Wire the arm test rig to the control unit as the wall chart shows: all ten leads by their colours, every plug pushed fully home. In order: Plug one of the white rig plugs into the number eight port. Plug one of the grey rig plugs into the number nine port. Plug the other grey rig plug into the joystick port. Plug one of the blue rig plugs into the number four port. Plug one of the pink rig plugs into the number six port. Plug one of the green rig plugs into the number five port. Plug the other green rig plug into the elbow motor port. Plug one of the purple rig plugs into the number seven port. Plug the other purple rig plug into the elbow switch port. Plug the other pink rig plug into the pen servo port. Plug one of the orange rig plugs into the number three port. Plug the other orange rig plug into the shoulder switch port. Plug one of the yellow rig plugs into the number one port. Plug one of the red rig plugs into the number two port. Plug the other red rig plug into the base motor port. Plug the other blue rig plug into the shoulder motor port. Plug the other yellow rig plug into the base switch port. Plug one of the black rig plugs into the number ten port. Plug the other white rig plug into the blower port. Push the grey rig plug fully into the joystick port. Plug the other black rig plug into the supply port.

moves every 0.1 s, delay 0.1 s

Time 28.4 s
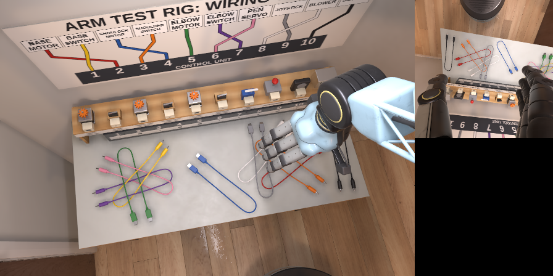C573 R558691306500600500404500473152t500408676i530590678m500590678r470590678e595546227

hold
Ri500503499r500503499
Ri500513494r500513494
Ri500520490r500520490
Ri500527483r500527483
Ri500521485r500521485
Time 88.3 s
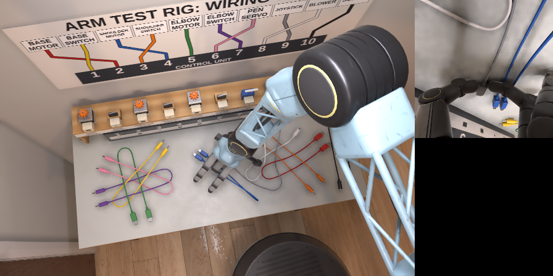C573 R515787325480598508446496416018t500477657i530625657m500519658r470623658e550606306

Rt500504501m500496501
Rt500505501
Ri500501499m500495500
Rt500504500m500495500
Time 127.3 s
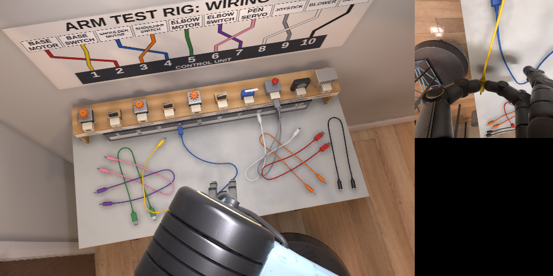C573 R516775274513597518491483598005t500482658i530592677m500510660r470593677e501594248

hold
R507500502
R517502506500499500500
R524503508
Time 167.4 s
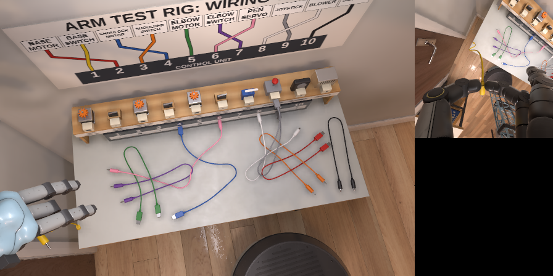C573 R420667256505600504578494562005t500483659i530598675m500511659r470598676e506571185

R502508500
R502508500
R501507500
R501507500
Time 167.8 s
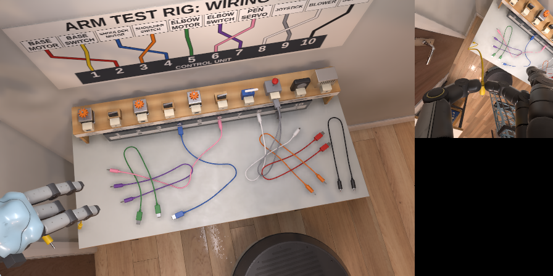C573 R420671256505600504578494562005t500483659i530598675m500511659r470598676e505572185

R501504500500500501500
hold
hold
R500500500
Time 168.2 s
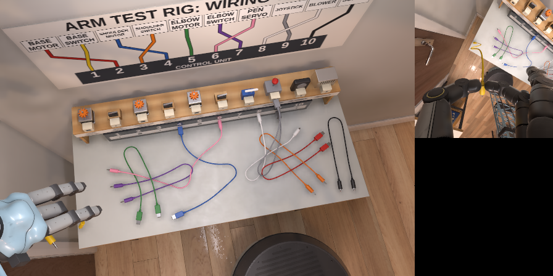C573 R420673256504600504579495562005t500483659i530598675m500511659r470598676e505572185

hold
hold
hold
hold
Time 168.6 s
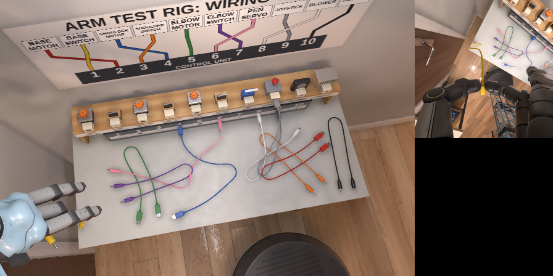C573 R420673256504600504579495562005t500483659i530598675m500511659r470598676e505572185

R504497501
R508495503
R510493504
R510494504
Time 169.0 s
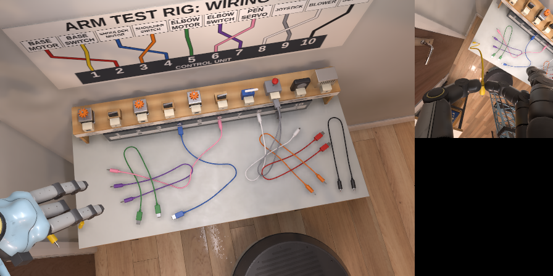C573 R422671257504600504579495562005t500483659i530598675m500511659r470598676e506571185

R509495504
R509496504
R510498504
R510500504
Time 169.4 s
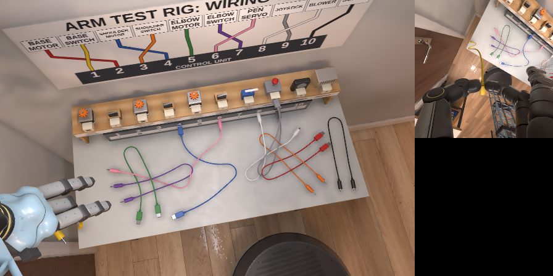C573 R426670259504600504579495562005t500483659i530598675m500511659r470598676e509568185

R508501504
R508502503
R508502503e500500498
R508502503
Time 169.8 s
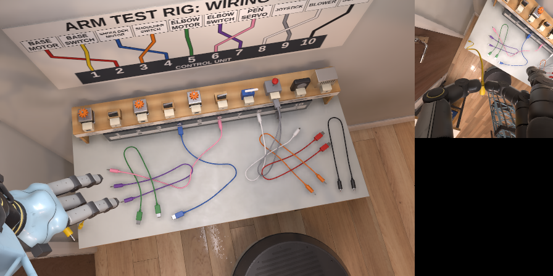C573 R430671260504600504579495562005t500483659i530598675m500511659r470598676e510566186

R505502502
hold
hold
hold
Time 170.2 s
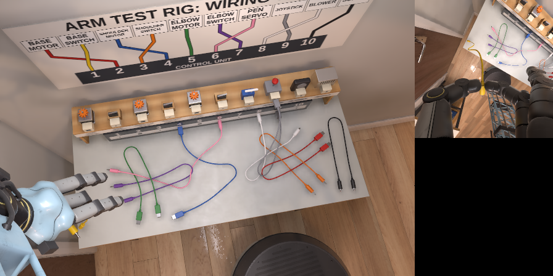C573 R432671261504600504579495562005t500483659i530598675m500511659r470598676e510566185

hold
hold
hold
R500496500
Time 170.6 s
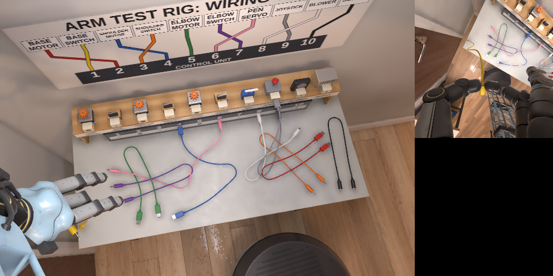C573 R431671261504600504579495562005t500483659i530598675m500511659r470598676e510566185

R501494500
R501493500
R501493499
R501492499
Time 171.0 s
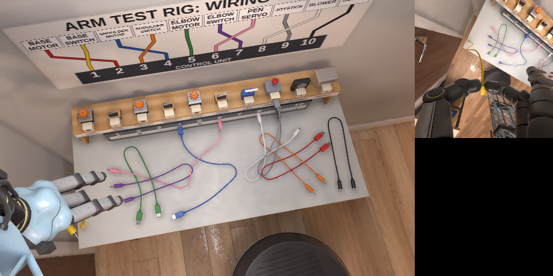C573 R432669261504600504579495562005t500483659i530598675m500511659r470598676e511565185

R501493500499500499500
R501493500
R500494500
hold
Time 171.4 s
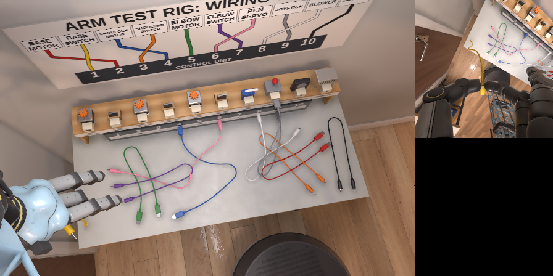C573 R432666261504600503578495562005t500483659i530598675m500511659r470598676e512564185

R501498500
hold
hold
hold
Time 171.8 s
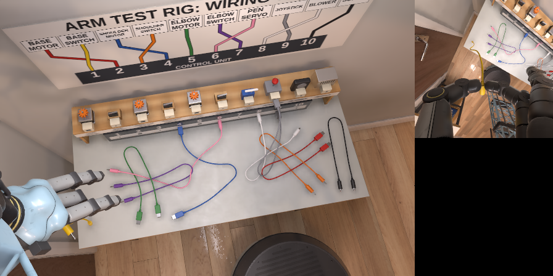C573 R432665261505600503578495562005t500483659i530598675m500511659r470598676e512564186

hold
hold
hold
hold
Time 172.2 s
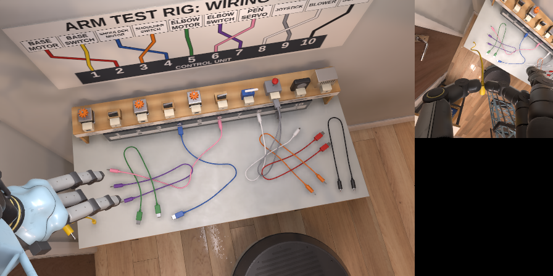C573 R432665261505600503578495562005t500483659i530598675m500511659r470598676e512564186

hold
hold
hold
hold
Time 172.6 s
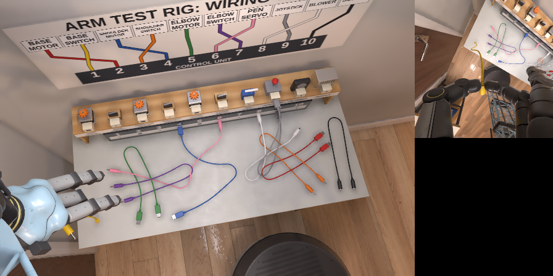C573 R432665261505600503578495562005t500483659i530598675m500511659r470598676e512564186

hold
hold
hold
hold
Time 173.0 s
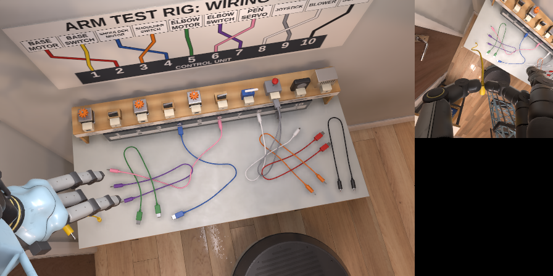C573 R432665261505600503578495562005t500483659i530598675m500511659r470598676e512564186

hold
hold
hold
R494505506
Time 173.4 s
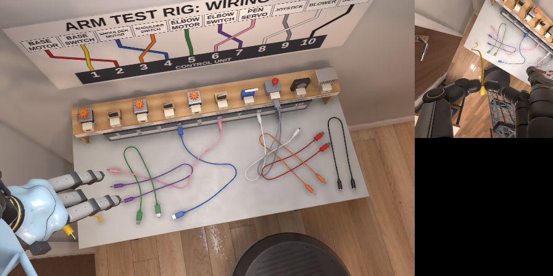C573 R432665261505600503578495562005t500483659i530598675m500511659r470598676e512564186

R488509511
R486512514
R486512514
R487513515501500501500
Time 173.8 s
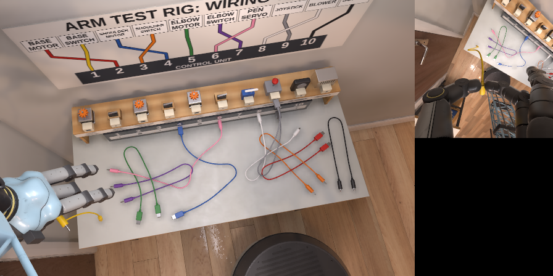C573 R427669265505600503578494562005t500483659i530598675m500511659r470598676e508568189

R486515517
R486521520
R488526524500501501500e482523516
R491530526500502501500
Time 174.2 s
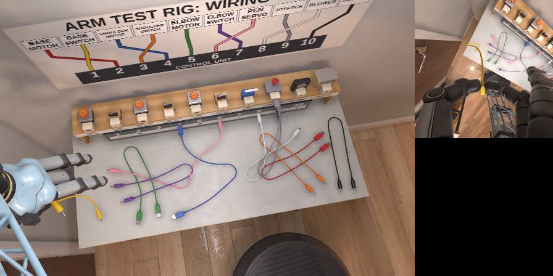C573 R421677273505600503579494562005t500483659i530598675m500511659r470598676e501576195

R493533527
R493535528500501501500
R493535527500502501500
R493535527
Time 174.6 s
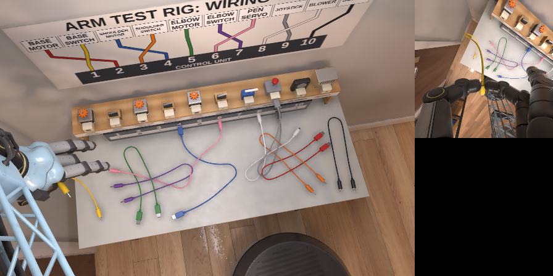C573 R417692285505600503580494560005t500483659i530598675m500511659r470598676e493587205

R493535526500501501500
R494537524500502501500
R496540520500503500500e489532517
R498542513500503499500e489533513
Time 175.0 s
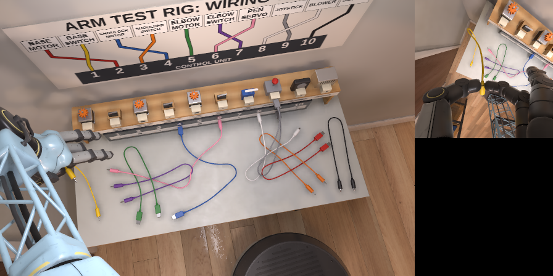C573 R414708296505600503582494558005t500483659i530598675m500511659r470598676e488600216

R499543507499503499500e491530511
R502544502499503499500
R504544498499503498500
R504542491499503498500
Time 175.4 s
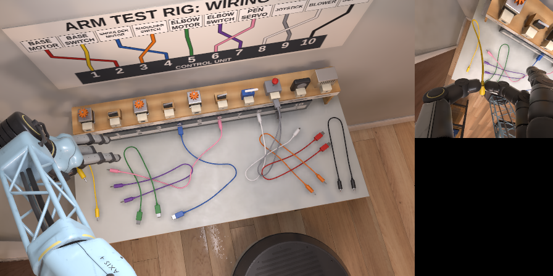C573 R414727299508600501584493554005t500483659i530598675m500511659r470598676e484614221

R504541487499503498500
R505538483500503498500
R505535479500502498500e493520488
R505532475500501498500e494517483
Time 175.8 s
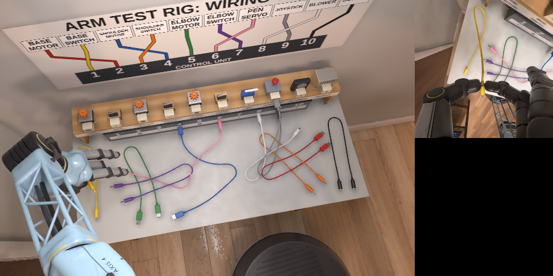C573 R416745293512599499586490550005t500483659i530598675m500511659r470598676e481624221

R506530474500500498500
R506529473500500498500
R506528472500500498500
R505527472500500498500
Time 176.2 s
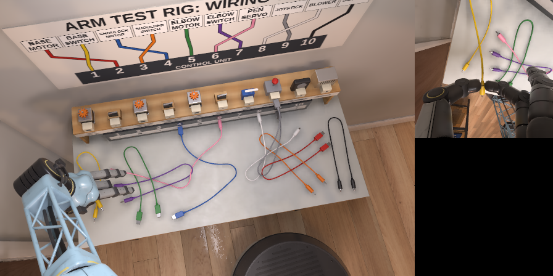C573 R418758281515599499586487550005t500483659i530598675m500511659r470598676e479631214

R504527474501500498500
R504526478501500498500
R504524481500500498500
R504523484e499515489
